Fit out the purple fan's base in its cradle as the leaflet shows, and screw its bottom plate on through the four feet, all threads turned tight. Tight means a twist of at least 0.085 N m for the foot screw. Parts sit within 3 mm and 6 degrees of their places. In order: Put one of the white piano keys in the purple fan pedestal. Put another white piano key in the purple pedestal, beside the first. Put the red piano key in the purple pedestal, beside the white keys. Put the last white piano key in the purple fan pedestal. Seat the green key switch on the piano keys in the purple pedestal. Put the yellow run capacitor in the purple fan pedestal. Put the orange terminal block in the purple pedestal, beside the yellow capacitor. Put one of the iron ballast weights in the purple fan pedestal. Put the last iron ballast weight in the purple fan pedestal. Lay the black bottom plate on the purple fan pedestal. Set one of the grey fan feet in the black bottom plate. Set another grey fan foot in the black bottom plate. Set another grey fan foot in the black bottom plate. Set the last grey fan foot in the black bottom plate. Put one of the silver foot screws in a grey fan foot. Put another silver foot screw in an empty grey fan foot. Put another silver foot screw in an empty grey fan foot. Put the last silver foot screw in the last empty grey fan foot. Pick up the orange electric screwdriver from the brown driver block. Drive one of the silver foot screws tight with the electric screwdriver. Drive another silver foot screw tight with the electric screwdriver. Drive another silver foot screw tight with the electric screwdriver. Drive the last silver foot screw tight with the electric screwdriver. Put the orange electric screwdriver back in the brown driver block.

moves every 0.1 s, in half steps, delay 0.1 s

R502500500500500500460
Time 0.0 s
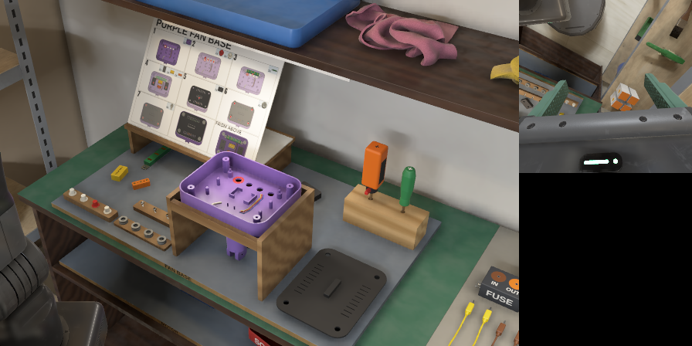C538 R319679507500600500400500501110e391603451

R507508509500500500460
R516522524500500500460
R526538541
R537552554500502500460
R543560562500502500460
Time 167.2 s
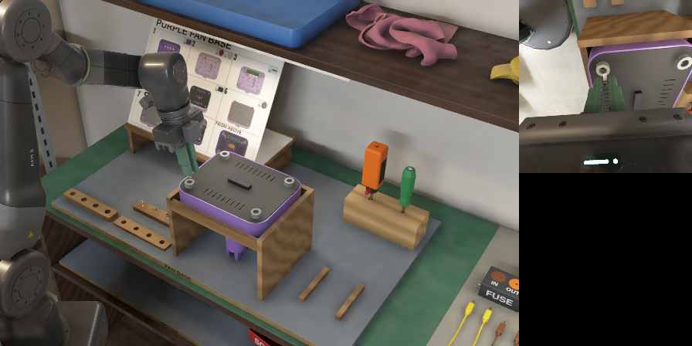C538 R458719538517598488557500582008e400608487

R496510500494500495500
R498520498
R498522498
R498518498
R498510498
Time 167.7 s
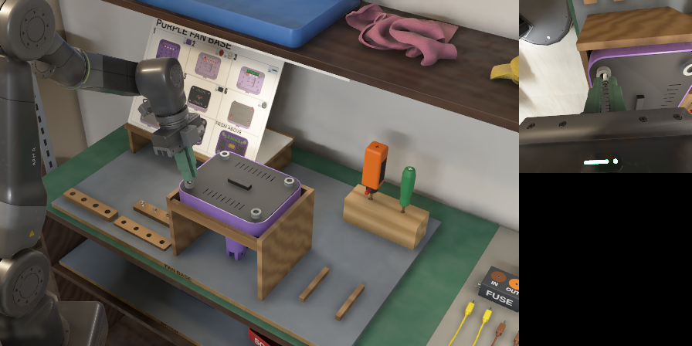C538 R458723538520597485557501582008e400609490

hold
hold
R498488500502500500500
R498480500
R498476500
R500478498
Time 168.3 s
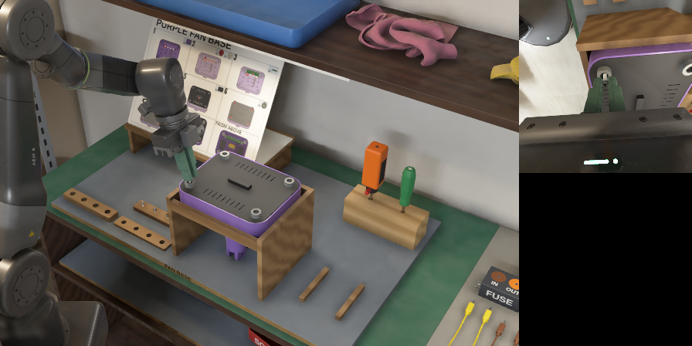C538 R458721538520597486557501582008e400609489

R500484498
hold
hold
hold
hold
R498500498504500502500
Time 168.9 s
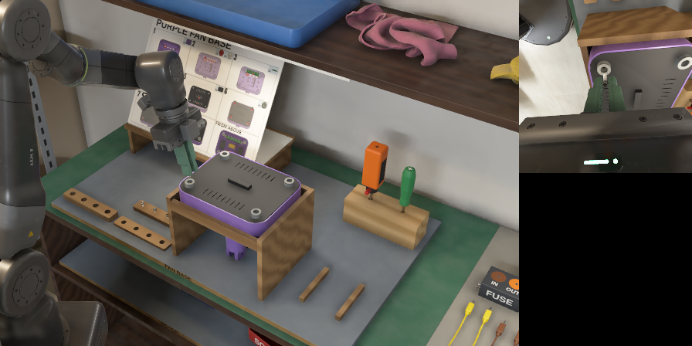C538 R458718538520597485557501582008e399608487

R498504498506500505500
R498520498506500505500
R498534498
R498532498
R498522500
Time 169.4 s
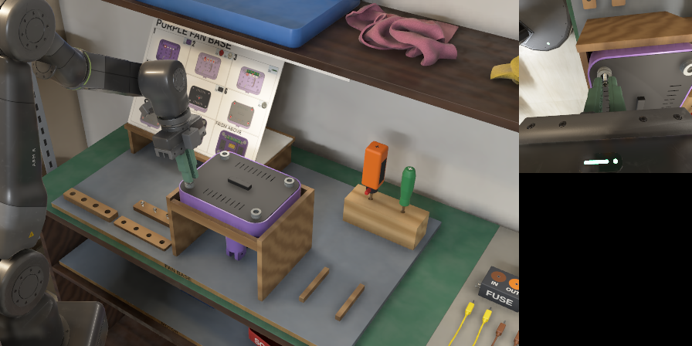C538 R458724537517598489557500582008e401609488

hold
hold
R498502500498500500500
R498492498
R500482498
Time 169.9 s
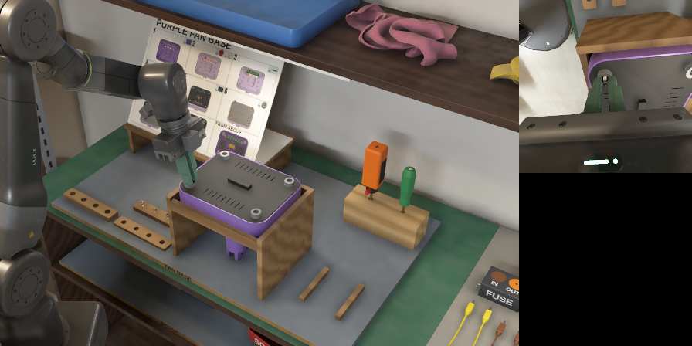C538 R458724538517598488557500582008e401609489

R498476498
R498484498
R498494500
hold
hold
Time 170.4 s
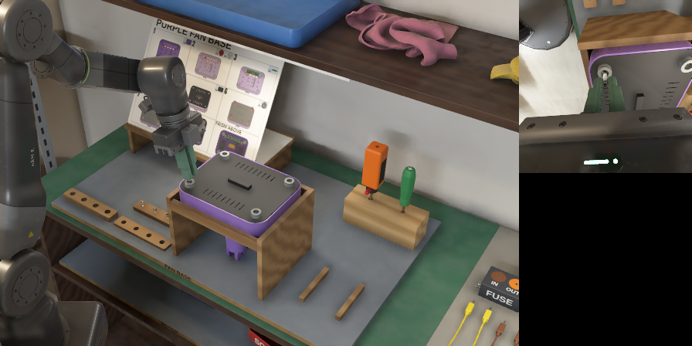C538 R458721538517598488557500582008e400608487

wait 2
R498500498
R500504498
R500512498
R498518498
R498518500
R498516500
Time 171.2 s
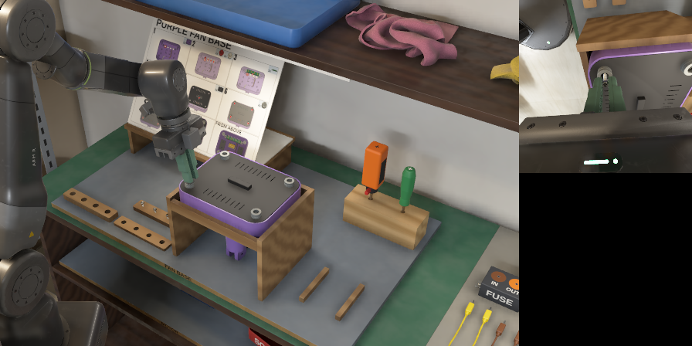C538 R458723537517598488557500582008e401609489

hold
hold
R498500498498500502500
R498490498
R500480500
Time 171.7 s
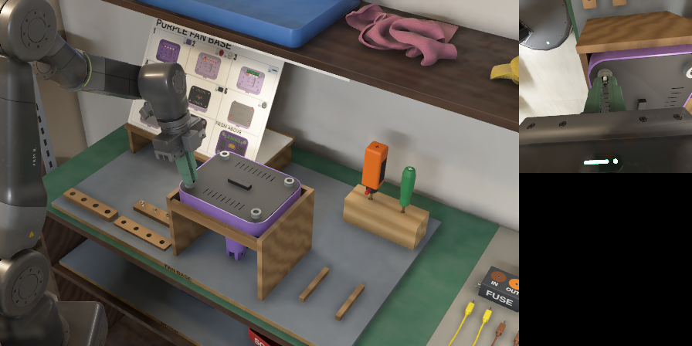C538 R458724537517598488557500582008e401609490

R498476498
R498484498
hold
hold
hold
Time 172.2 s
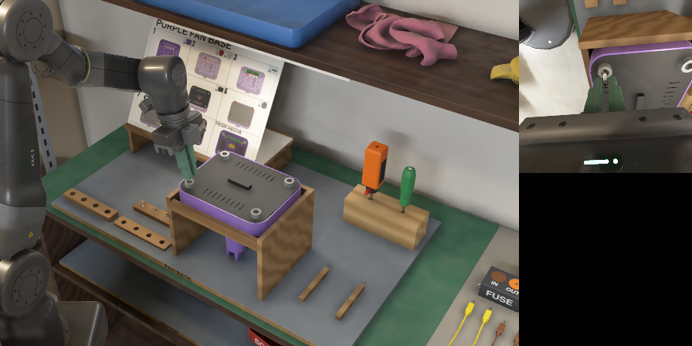C538 R458720537517598487557501582008e400609488

hold
R498502498
R498506498
R498510500
R500512500
R500510498
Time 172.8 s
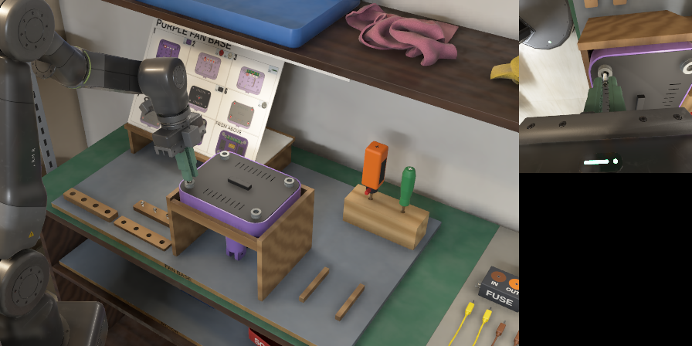C538 R458722537517598487557501582008e401609488

R498510498
hold
hold
hold
R498498498500500500510
R498498498500500500507
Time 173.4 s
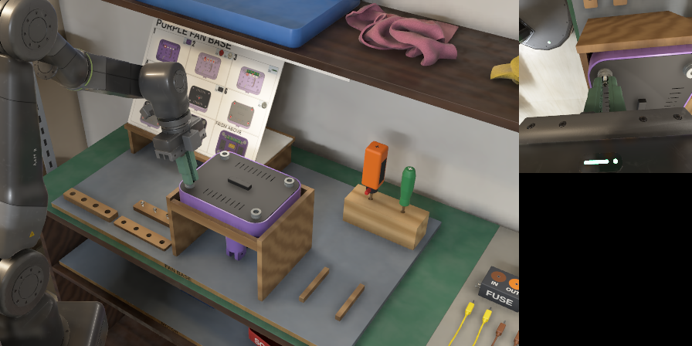C538 R458724537517598487557501582008e401609490

hold
hold
hold
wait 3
R498482500500500500508
R496468504
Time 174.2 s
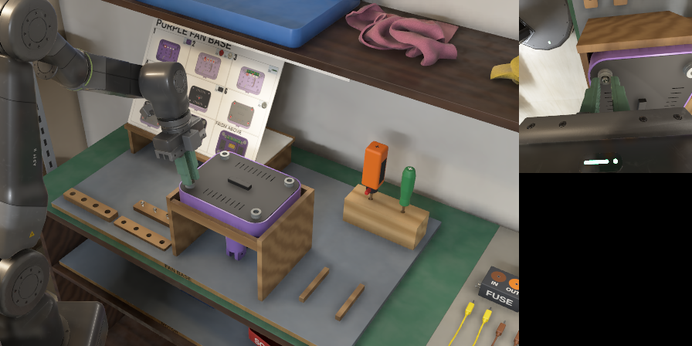C538 R458724537517598487557501582015e401609490

R485476515504500502500
R475496528506500505500
R466520543505500507500
R457542552505500509500
R455560556507500511500
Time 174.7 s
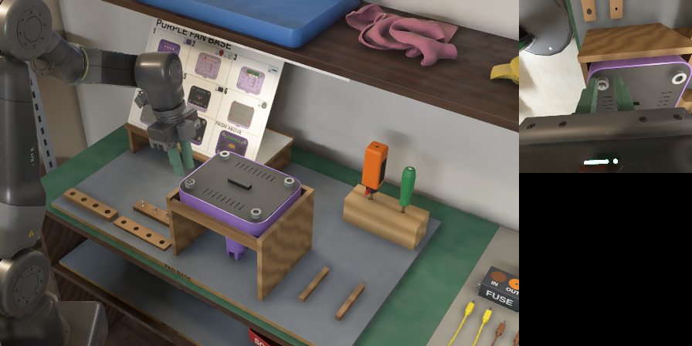C538 R453721543514599490557500582023e400609490

R459572554509500511500
R463582549509500509500
R468588543507500509500
R470590539505500509500
R473590536505500507500
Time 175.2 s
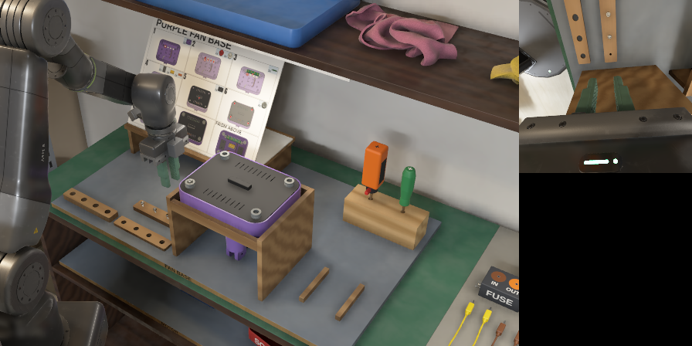C538 R443742558505600496557500582023e403617507

R477584528505500507500
R484574519506500505500
R491558507
R496540502
R498520500
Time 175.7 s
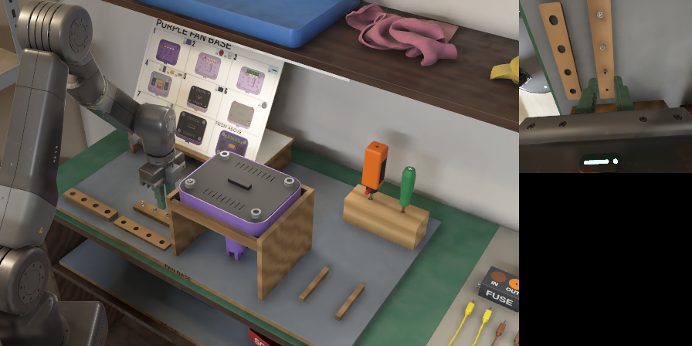C538 R438764565500600500557500582023e406629523

hold
hold
hold
R498512498
R498524496
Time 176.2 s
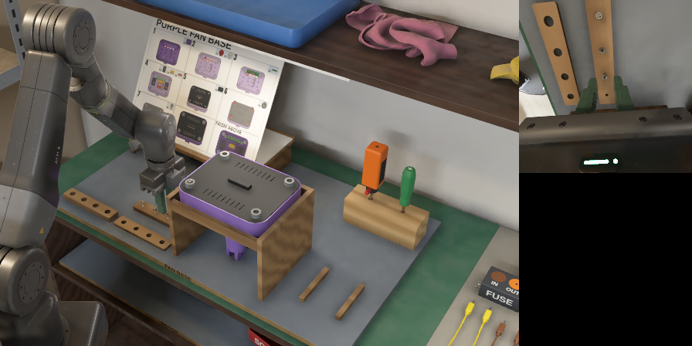C538 R438767565500600500557500582023e407630524

R498526498
R498518498500500500500
R498508498
R498502498
hold
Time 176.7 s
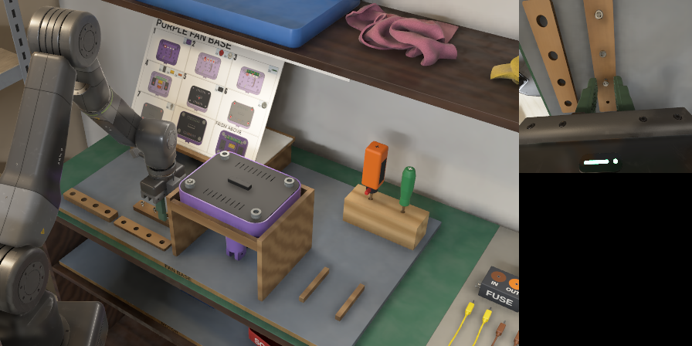C538 R438772565500600500557500582023e408634528

hold
R500498498500500500485
hold
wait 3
R498500500500500500497
hold
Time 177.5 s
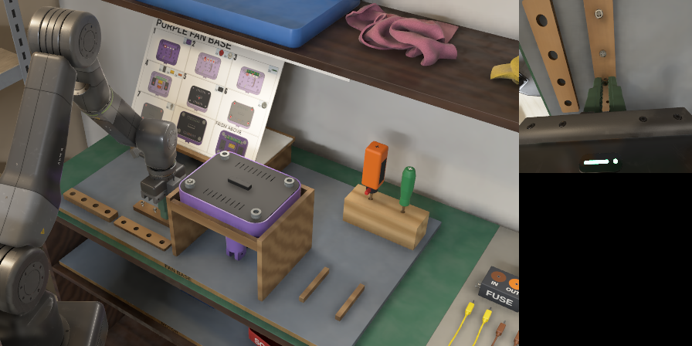C538 R438772565500600500557500582008e408634528

R498500498
R498490498
R498470498
R504448498
R514430501
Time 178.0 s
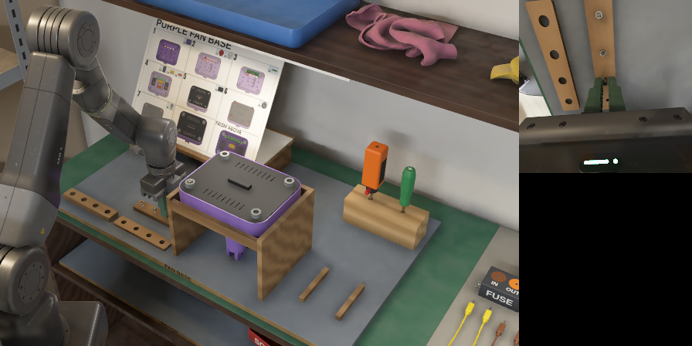C538 R438770565500600500557500582008e407632526

R526420504
R538414505
R546412506
R548412506500500502500
R548414506
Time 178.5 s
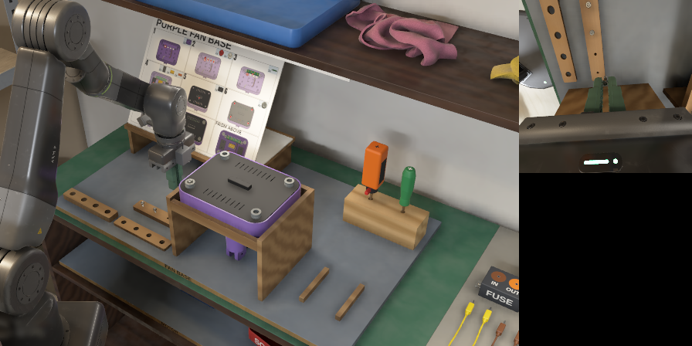C538 R446748566500600500557500582008e407623514

R548414504
R550416501
R557418495
R561428492
R562440486500500498500
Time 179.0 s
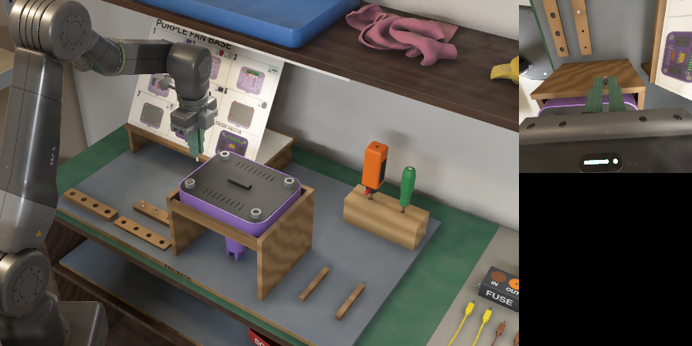C538 R460725567499600500557501582008e410618506

R556458483
R546476484
R529496489
R515512493
R502514496
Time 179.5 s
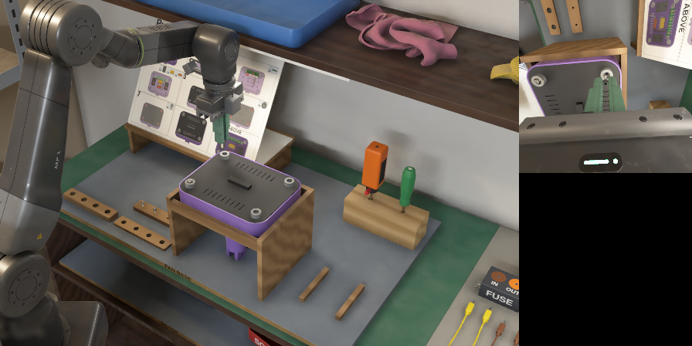C538 R474716564499600500557500582008e415619503

R498508498
hold
hold
hold
R498500498
R500504498
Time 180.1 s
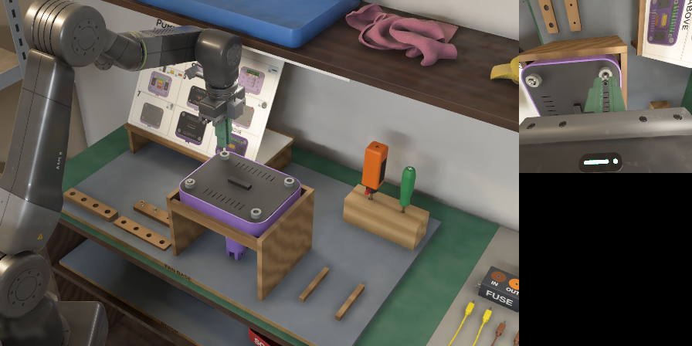C538 R475718564500600500557500582008e416619504

R500512498
R498516498
R496516498
R498512498
R498508498
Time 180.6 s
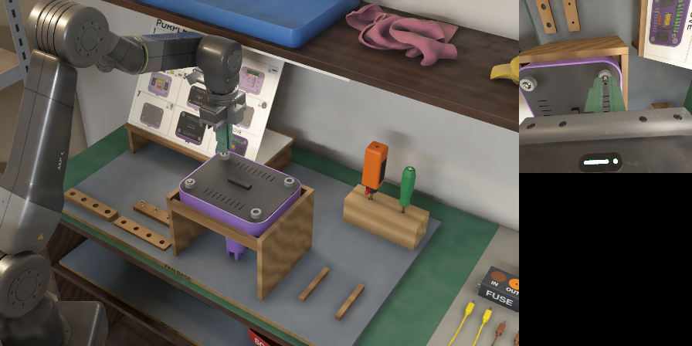C538 R475722564500600500557500582008e417620505

R498506498
R498506498
R498506498
hold
hold
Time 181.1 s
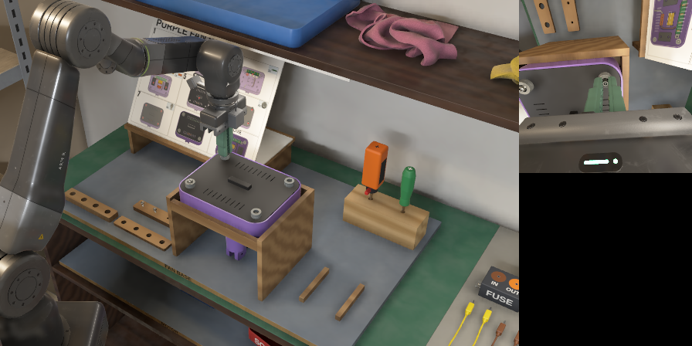C538 R475724564499600500557500582008e417621506

R498498498500500498507
hold
R498498498500500500500
hold
hold
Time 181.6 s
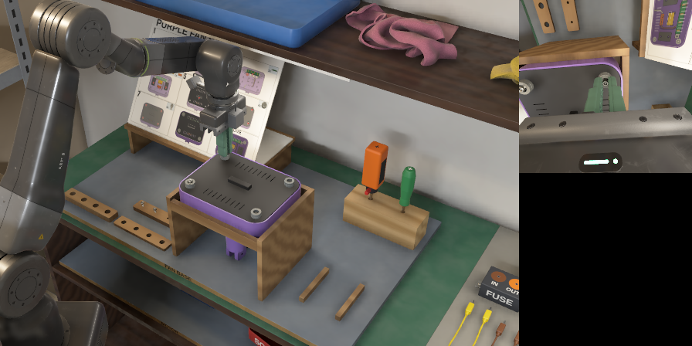C538 R475724564500600500557500582015e417621506

hold
R498496498
R498490498
R498482498
hold
R498494498
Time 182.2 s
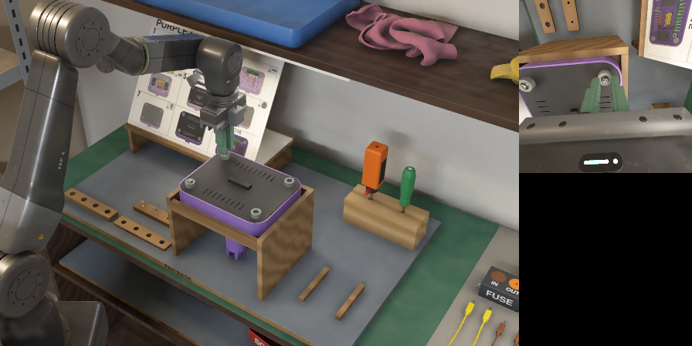C538 R475722564500600500557500582015e417621506

hold
hold
R486490501500500500508
R472484503
R453498506
R439518508
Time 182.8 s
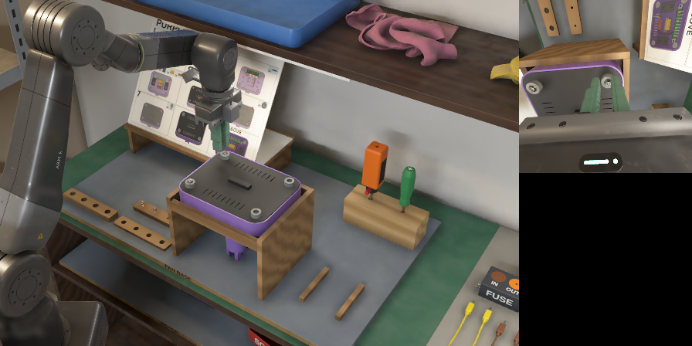C538 R472720565500600500557500582017e415620505

R427538511
R419552511
R419562509
R421566509
R425570507
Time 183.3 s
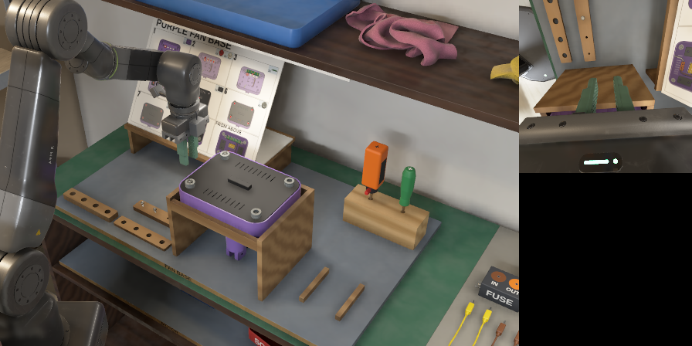C538 R451734568500600500557500582023e408619508

R429572508
R431576508
R435578506
R447576503
R464570503
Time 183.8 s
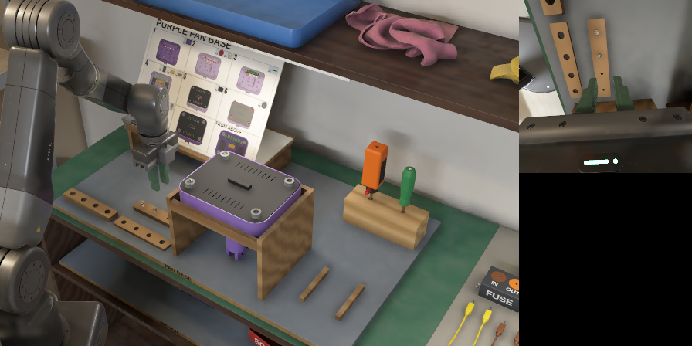C538 R433755570500600500557500582023e402624518

R480556500
R490538501
R498518498
R500504498
hold
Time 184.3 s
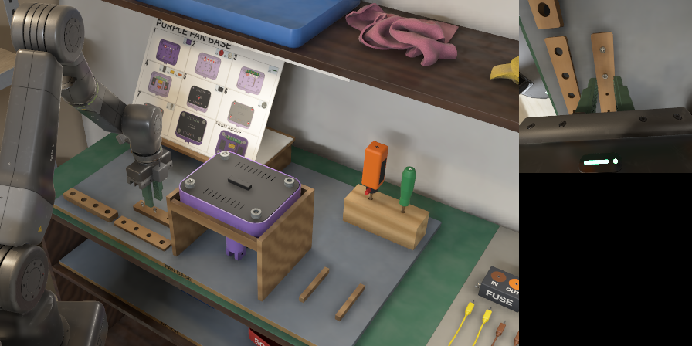C538 R429766571500600500557500582023e401631527

hold
R498514498
R498526498
R498528498
R500520498
R500510498
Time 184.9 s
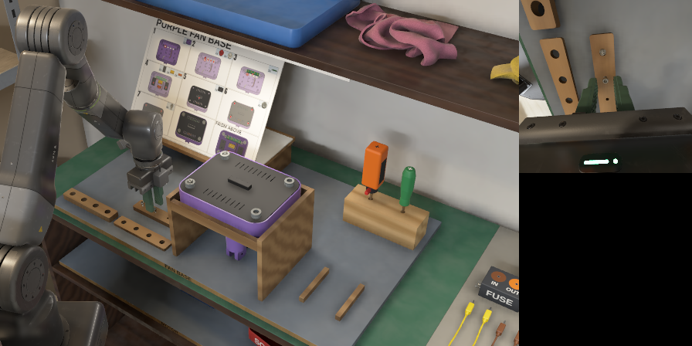C538 R429771571500600500557500582023e402634529

R498502498
R498498498
hold
hold
hold
R500498498500500498485
